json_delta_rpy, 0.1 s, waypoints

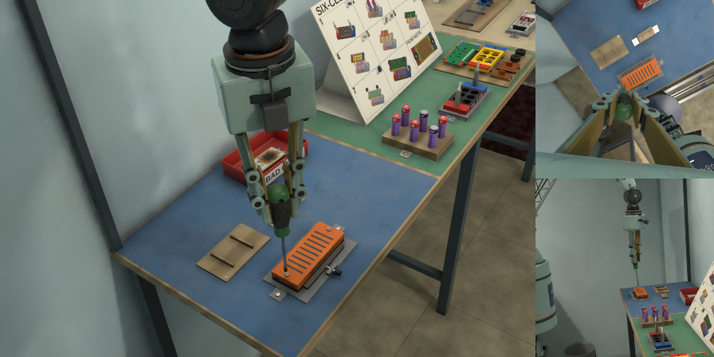R 606 117 197, -3 0 -100, -61 -79 2, 30. Base. Camera 186 601 771, 52 -58 -63, -78 -61 -8

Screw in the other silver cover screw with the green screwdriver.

{"arm": {"position": {"x": -1.6, "y": -0.7, "z": 0.4}, "rotation": {"roll": 0.2, "pitch": 0.7, "yaw": 30.2}, "grip": 0.00}, "base": {"forward": 0.1, "left": -0.4, "turn_left": 0.0}}
